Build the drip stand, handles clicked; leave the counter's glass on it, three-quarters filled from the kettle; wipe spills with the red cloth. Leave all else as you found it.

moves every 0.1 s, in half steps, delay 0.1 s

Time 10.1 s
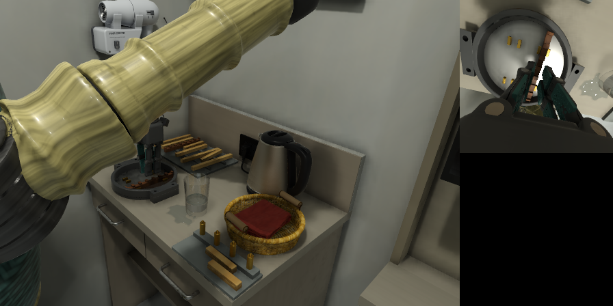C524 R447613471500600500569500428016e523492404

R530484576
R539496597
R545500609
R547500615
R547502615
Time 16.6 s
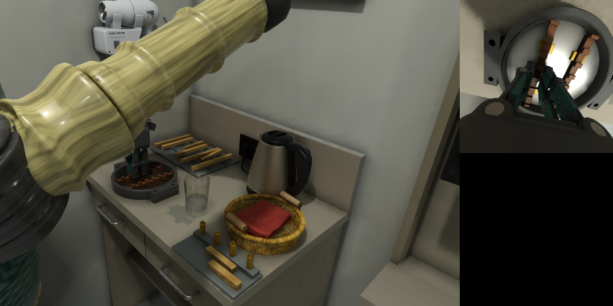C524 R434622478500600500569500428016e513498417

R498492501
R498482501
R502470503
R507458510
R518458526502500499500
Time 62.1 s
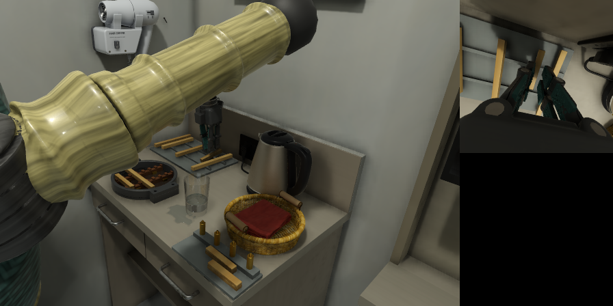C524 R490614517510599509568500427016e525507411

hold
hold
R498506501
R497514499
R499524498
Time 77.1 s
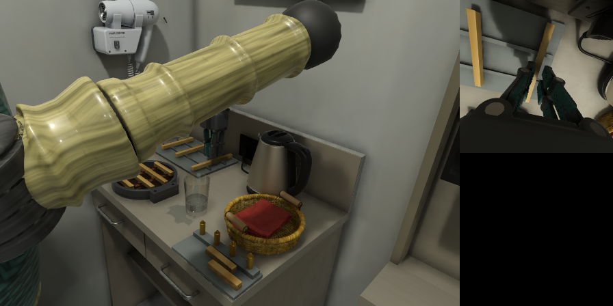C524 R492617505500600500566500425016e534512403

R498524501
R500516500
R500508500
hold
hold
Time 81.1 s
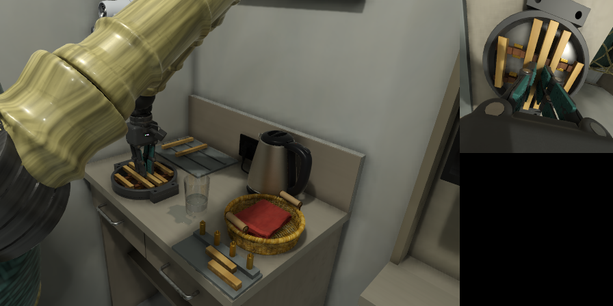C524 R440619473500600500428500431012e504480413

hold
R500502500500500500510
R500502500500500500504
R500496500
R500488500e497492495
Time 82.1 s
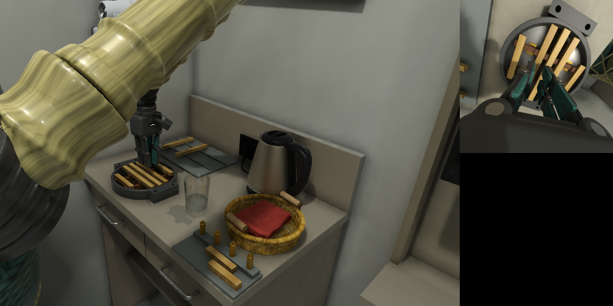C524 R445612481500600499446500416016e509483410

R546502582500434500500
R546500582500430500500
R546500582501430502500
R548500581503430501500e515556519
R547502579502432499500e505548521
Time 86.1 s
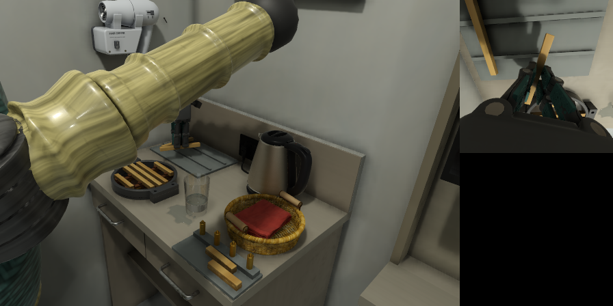C524 R460612509501600501528501404012e517503416

R440500408498568501500
R440500408498568501500
R440498408498566501500
R440498408498566501500e464434486
R442500411498566501500
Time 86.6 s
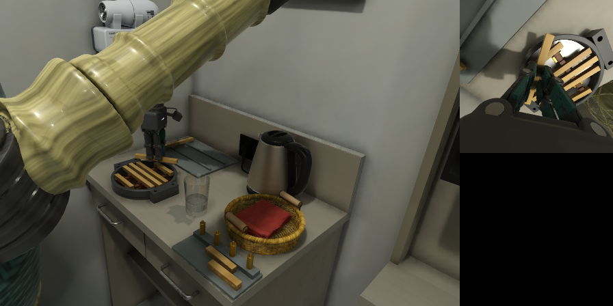C524 R443612483500600501465501406012e511486411

R444500415498564501500
R453500428500554500500
R466502446500540500500
R477508467498524501500
R491512487498510501500
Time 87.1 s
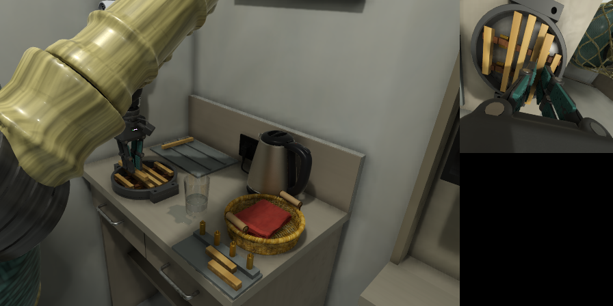C524 R432613466500600500429500430012e501474410

hold
R500502500
hold
hold
R498512501
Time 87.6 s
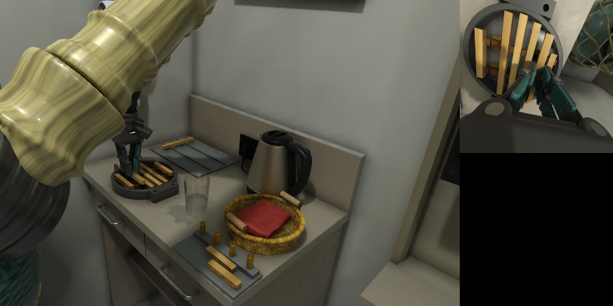C524 R432614465500600500428500431012e501475410

R498522501
R501524502500502500500
R500518500
R499510498
R500504500
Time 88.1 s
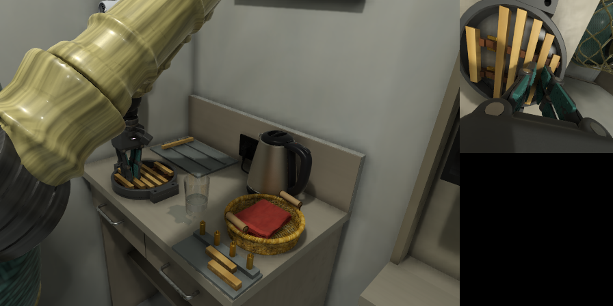C524 R432619465500600500427500431012e499477413

hold
hold
R500500500
hold
hold
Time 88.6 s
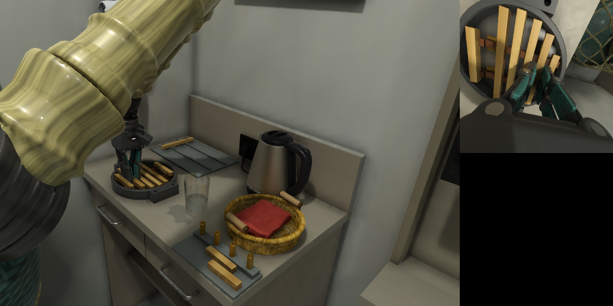C524 R432619465500600500427500431012e500477413

hold
R500500500500500500510
R500500500500500500504
R500496500
R501490502
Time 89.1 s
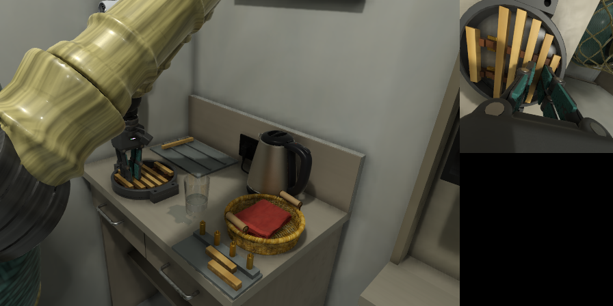C524 R432618465500600500427500431016e500477413

R503480508500496500500
R510470518500488500500
R522472536500474500500
R540486562500458500500
R555496584500444500500
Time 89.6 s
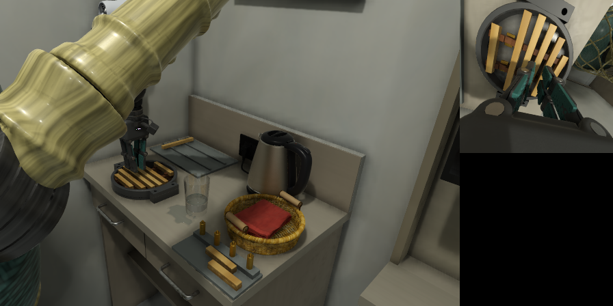C524 R437612474500600500442500418016e507481411

R561502596500438500500e542564512
R563500600500434500500e533564516
R564500601502432499500
R564502601502432499500
R565502603502432499500
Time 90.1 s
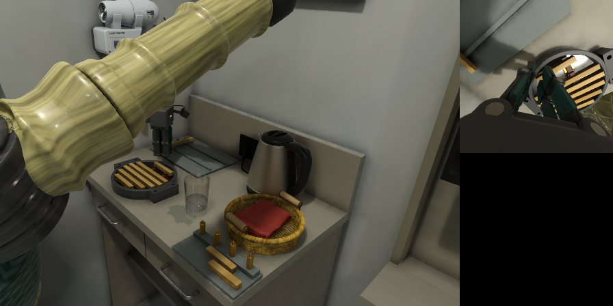C524 R455612501500600499501499400016e516499415

R557500601502434499500
R542500604503436501500
R520502605503440501500
R491502603502448499500
R466500596502458499500
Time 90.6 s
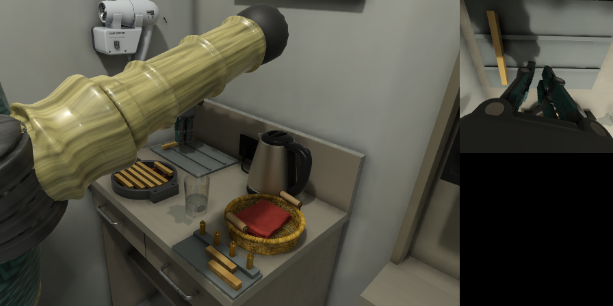C524 R464612529499600499555500416016e511517426

R459498579503468498500e434528552
R467500559503478498500e445520540
R479506533502488499500e467516523
R489508515
hold
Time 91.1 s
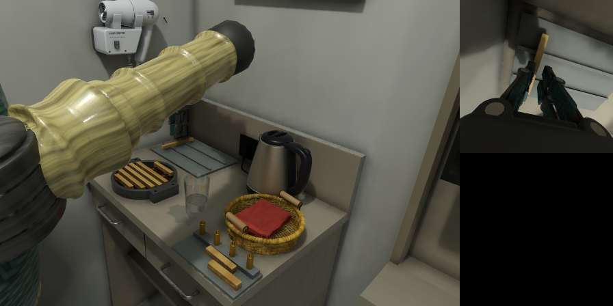C524 R457614543500600499569499428016e499524436

R496500501
R498500501
hold
R500502500
R499508498
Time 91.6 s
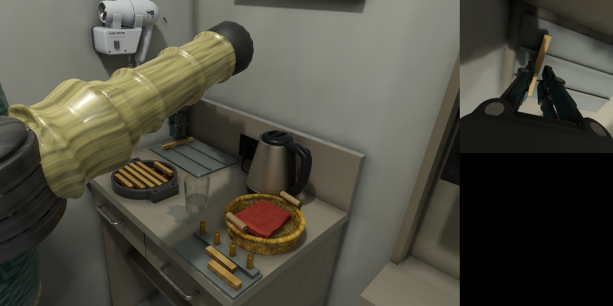C524 R457614543500600500569500428016e499524436

R497516499
R498526501
R500528500
R500520500
R500512500
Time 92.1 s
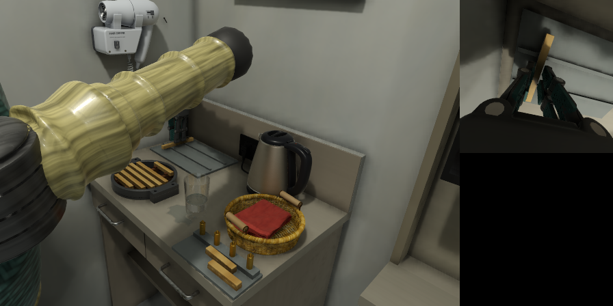C524 R457620543500600500569500428016e499527437

hold
R500502500
hold
R499500498502500499484
hold
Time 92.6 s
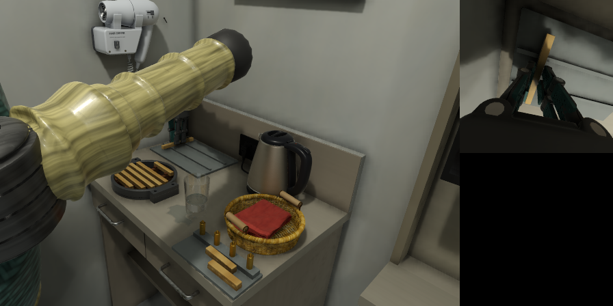C524 R457621543500600500569500428016e499527437

hold
hold
hold
hold
hold
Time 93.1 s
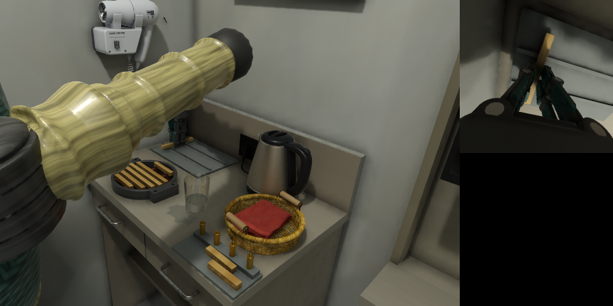C524 R457621543500600500569500428012e499527437

hold
R500494500
R500484500
R500470500
R502458496500502500500
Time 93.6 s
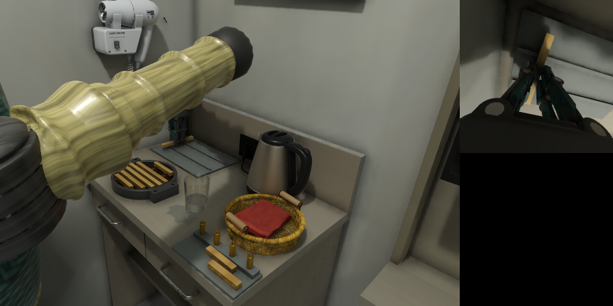C524 R457618543500600500569500428012e499525436

R507458486498508501500
R518474463498520501500
R530492441500532500500
R541498419500546500500e561450444
R534500404498556501500
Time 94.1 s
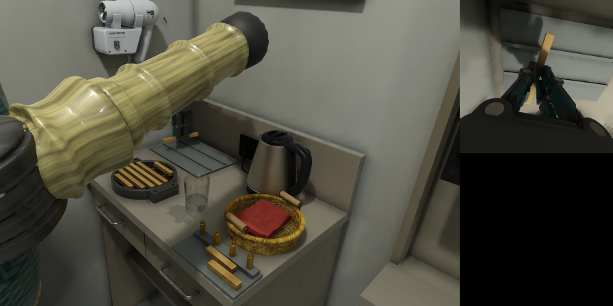C524 R463612531500600501549501413012e510515427

R514498403498562501500
R491498409498566501500
R473500414497568499500
R464500415497568499500
R458500417498570501500e489438476
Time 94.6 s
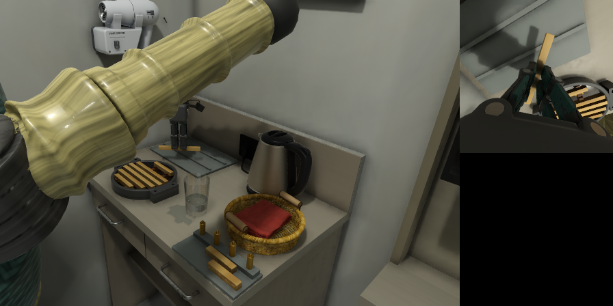C524 R460612506500600501490501401012e517500415

R458498417500570500500e483436478
R459498419499568498500e479440480
R463500424497562499500e477446484
R470500438498552501500e478454486
R478504454498538501500
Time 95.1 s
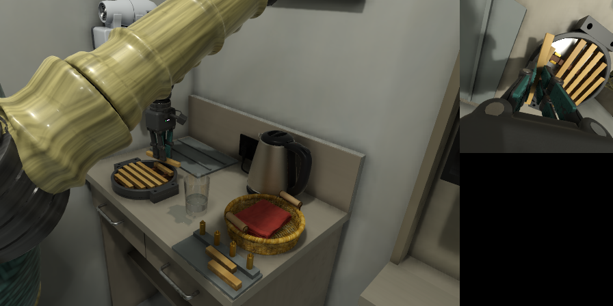C524 R450612485501600500435501424012e511484409

R488510475498522501500
R496512491
R497506499500502500500
hold
hold
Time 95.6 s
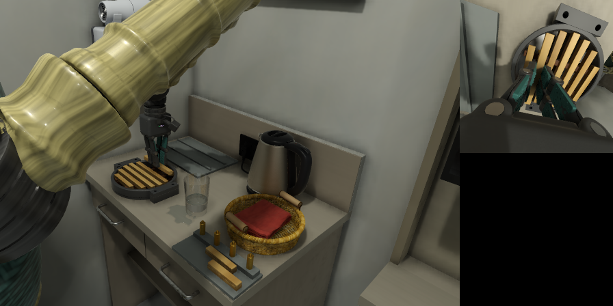C524 R449614481500600500427500431012e510483410

R500500500
R500504500
R497514499500498500500
R497520499
R497522499500498500500
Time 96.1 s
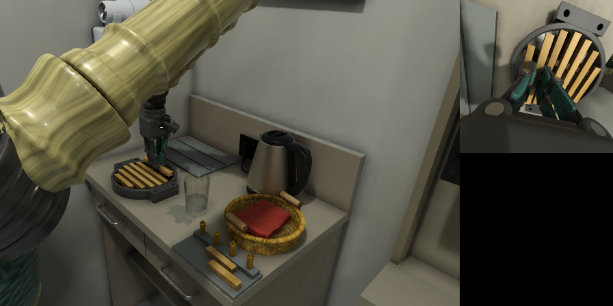C524 R448616481500600500428500430012e510484411

R500518500
R500508500
hold
hold
R500500500500500500500
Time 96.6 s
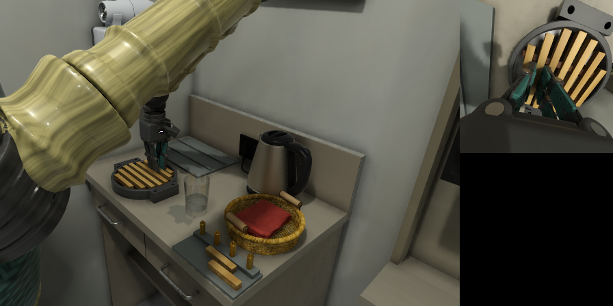C524 R448618482500600500428500430012e510485412

hold
hold
hold
R500500500500500500510
R500500500500500500504
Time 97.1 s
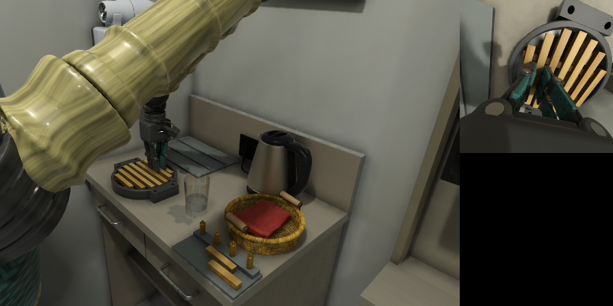C524 R448618482500600500428500430013e510485412

R500498500
R499490498499500498500
R499478498499496498506
R502472492500482500500
R510472483500466500500
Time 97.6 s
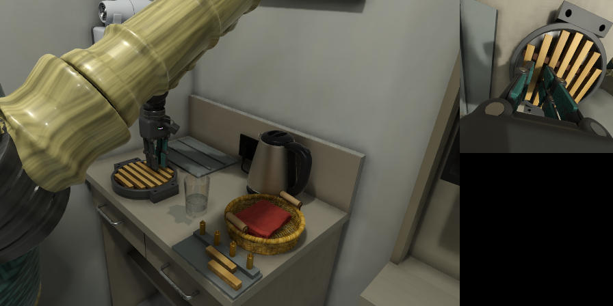C524 R448614481500600500433500426022e511484409

R516476474500450500500
R519478470500438500500
R519478468498432501500
R521476467498430501500
R520476465500428500500e541506457
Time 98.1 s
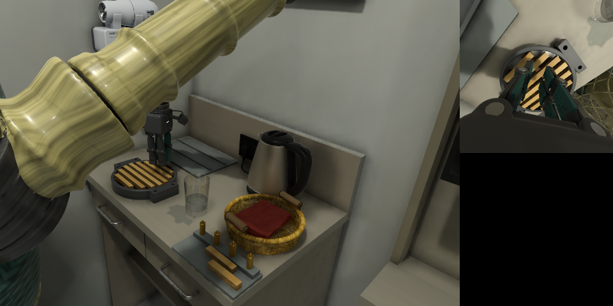C524 R454608473500600500485500401022e523486399

R520478465500430500500e535504459
R518476466500430500500
R521476467498430501500
R522478468498430501500
R521478467499430498500
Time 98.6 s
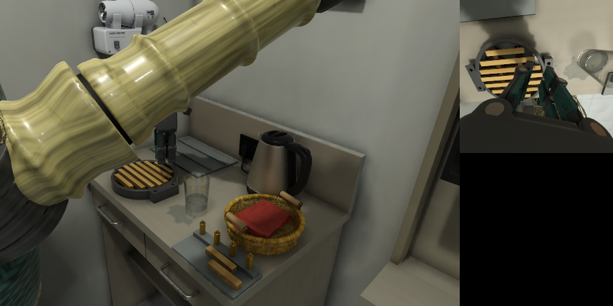C524 R459601463499600501550501413022e534489387

R518478466499430498500
R516478467498434501500
R518482473498442501500
R514488481500456500500
R505500489500474500500
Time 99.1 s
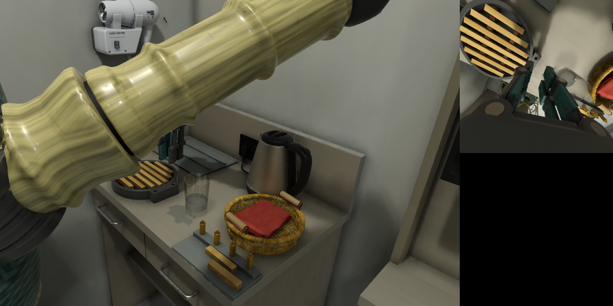C524 R464596455500600501589501454022e541492376

R501508494500488500500
R499508498
R500502500
hold
hold
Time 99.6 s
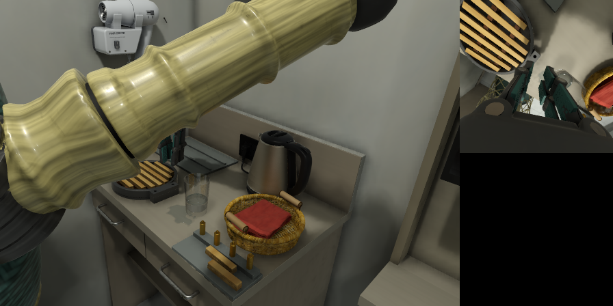C524 R465598454500600501591501458022e542493376

B500500498
B497500489
B492500474
R499498496 B487500457
B483501444
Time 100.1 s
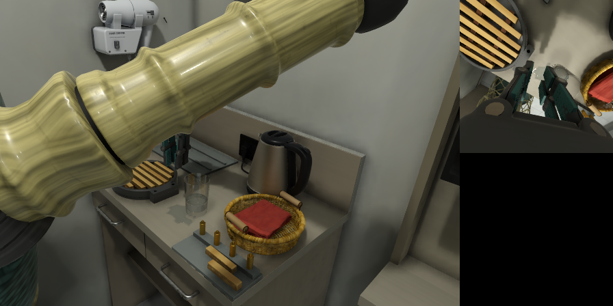C524 R471598445500600500588500452022e543493361

R501500497 B480501436
B480501435
B481501439
B484501448
B488501461
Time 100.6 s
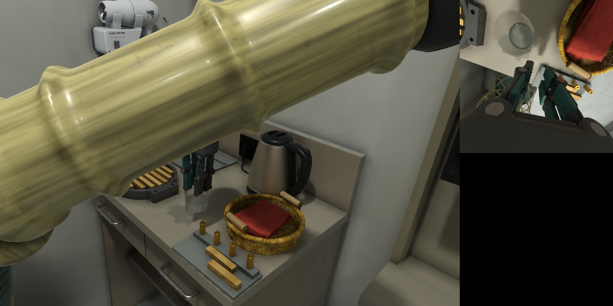C524 R487598413500600501574501433022e537493315

R499500503 B493500478
hold
R499500506
hold
hold
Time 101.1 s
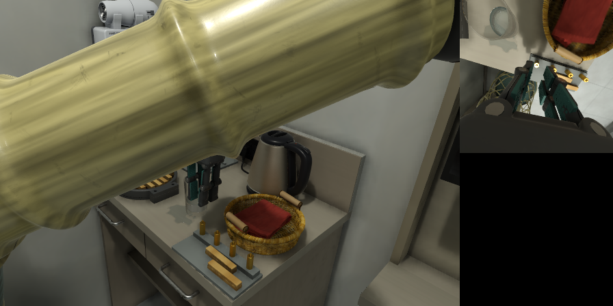C524 R489598408500600501571501430022e535493308

hold
hold
R500510500
R500520500
R501538502
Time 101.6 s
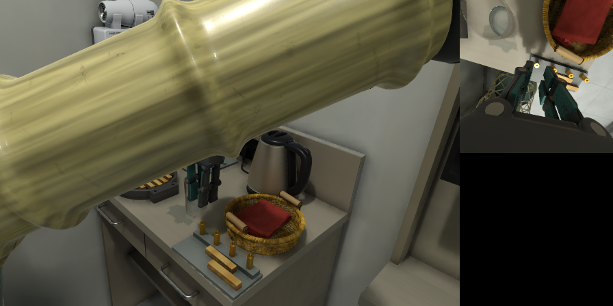C524 R489600408500600501571501430022e536494308

R501552502500502500500
R500558500
R503556501499502498500
R500552500
R500546500500500500500
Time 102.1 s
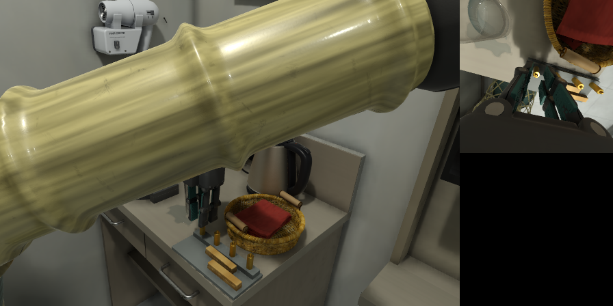C524 R489615408500600500570500429022e538500314

R500538500
R500524500
R498512501
R497504499500500500478
R499500498
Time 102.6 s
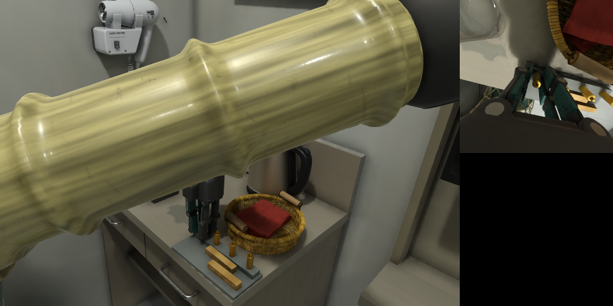C524 R489621408500600500571500429022e539504317

hold
hold
R500496500
R500486500
R499472503
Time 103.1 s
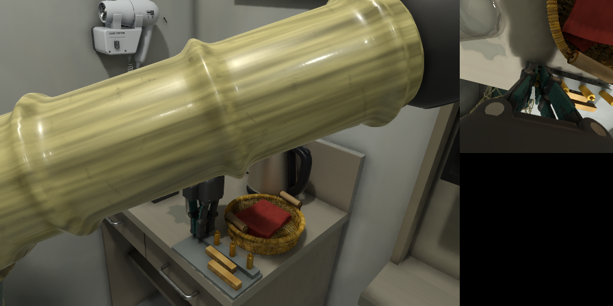C524 R489620408500600500570500429008e538503316

R494454509
R487438516
R477422530
R466414543500498500500
R458426555
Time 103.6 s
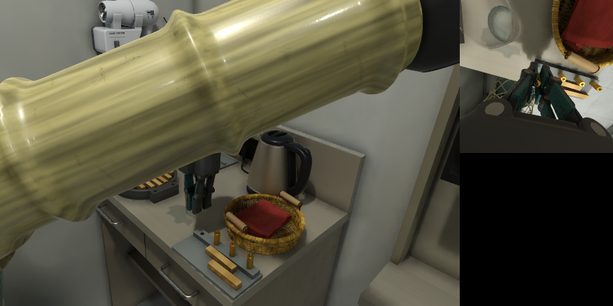C524 R485602414500600500571500430008e534493318

R450446565
R439472581
R428494593503502501500
R421504600
R420510603500502500500
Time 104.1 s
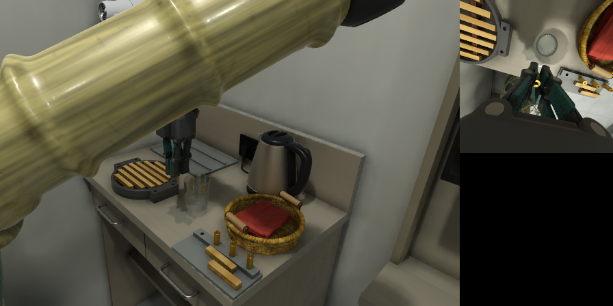C524 R467595436500600500571500429008e524490342

R422524599500502500500
R424536598
R424540598
R424542598503502501500e437534606
R426542597e432534599
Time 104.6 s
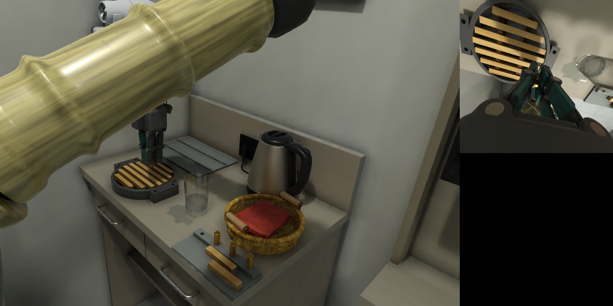C524 R446603463500600499569499428008e509498374

R426540597
R426532597
R429520592502502499500
R438510579
R451504563
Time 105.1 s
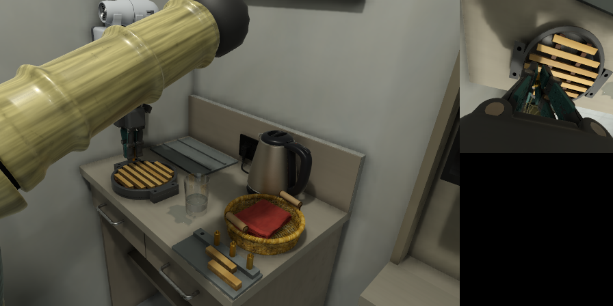C524 R427610488500600499569499427008e489509397

R473508538e466514528
R490514517e483504511
R499510506e497502502
hold
hold
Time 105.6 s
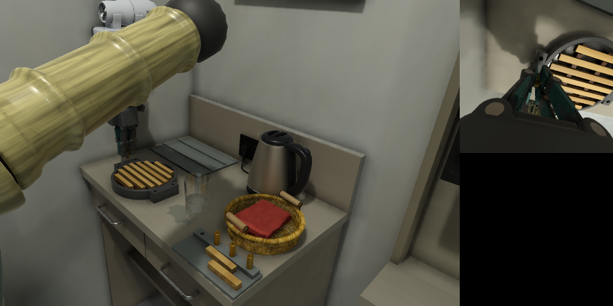C524 R423612494500600500569500427008e484511401

hold
R492502491
R483504482
R478506474
R475508471
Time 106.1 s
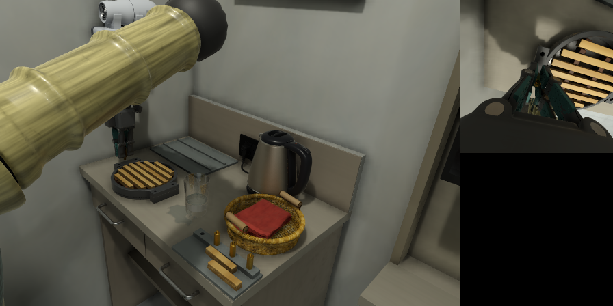C524 R419613490500600500569500427008e484510401

R482516481
R491522494
R497522499
R500516500
R502508499
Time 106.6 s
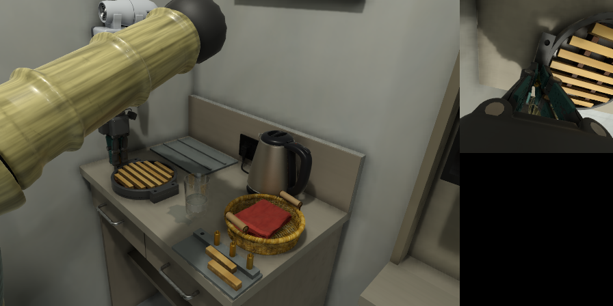C524 R417618488500600500569500427008e484512401

hold
R502508499500500500500
hold
R500510500
R500524500
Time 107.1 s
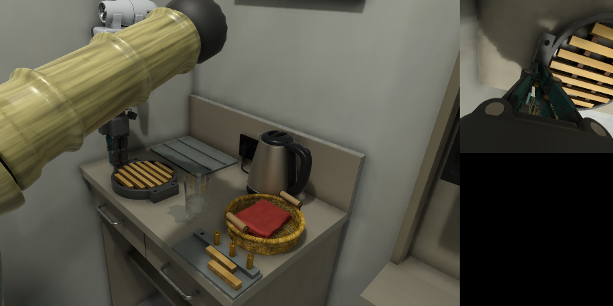C524 R417618488500600500569500427007e484512401

R500538500
R500526500
R502514499
R502504499
R502498499
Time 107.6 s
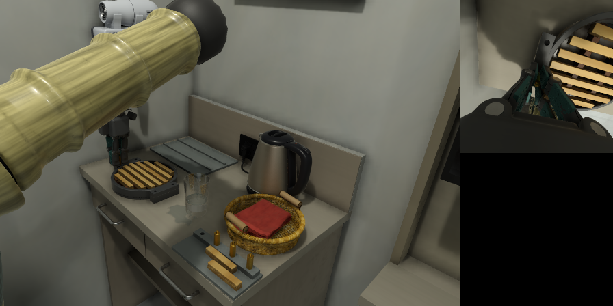C524 R417618488500600500569500427007e484512401

R500496500e496494501
Re494488499
hold
hold
R500496500500500500514
